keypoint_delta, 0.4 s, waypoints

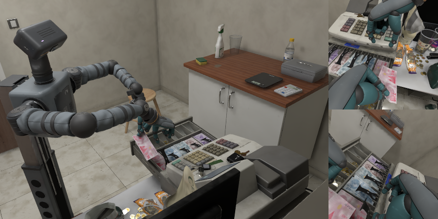R -31 694 959, 0 100 0, 84 0 55, 30, tips 15 16 124, 15 78 126, 6 43 74, -10 40 66, -21 39 60. L -148 730 1048, -40 80 -45, -89 -22 39, 0, tips 6 -44 124, 18 -44 123, 6 -46 64, -10 -43 56, -22 -42 51. Camera 922, -2 50 87, 100 4 0

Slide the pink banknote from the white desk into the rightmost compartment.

R500500500496500497504500502t500499500i500500500m500500500r500500500l500500499 L554504534481480488481484489t510484496i501510495m500501499r500500500l501501500
